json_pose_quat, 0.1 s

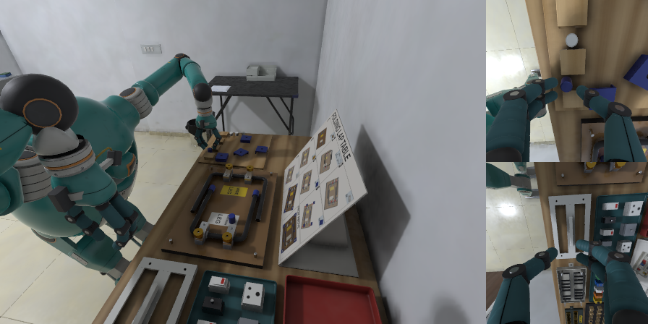R 400 -346 235, 0 0 -100, 100 0 0, 27, tips 0 -23 145, 12 22 147, -12 22 146. L 354 297 49, 0 0 -100, 99 -13 0, 28, tips 0 23 146, 12 -22 147, -12 -22 146. Base. Camera 694 -573 563, -18 82 -55, 98 19 -4
{"right": {"position": [0.400, -0.346, 0.235], "rotation": [0.001, 0.707, 0.707, 0.001], "gripper": 0.027, "thumb": [0.000, -0.023, 0.145], "index": [0.012, 0.022, 0.147], "middle": [-0.012, 0.022, 0.146]}, "left": {"position": [0.354, 0.297, 0.049], "rotation": [0.002, -0.751, -0.661, -0.001], "gripper": 0.028, "thumb": [0.000, 0.023, 0.146], "index": [0.012, -0.022, 0.147], "middle": [-0.012, -0.022, 0.146]}, "base": [0.000, 0.000, 0.000]}

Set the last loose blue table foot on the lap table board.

{"right": {"thumb": [0.000, -0.024, 0.145]}, "left": {"position": [0.354, 0.297, 0.036], "rotation": [0.001, -0.753, -0.658, -0.002]}}
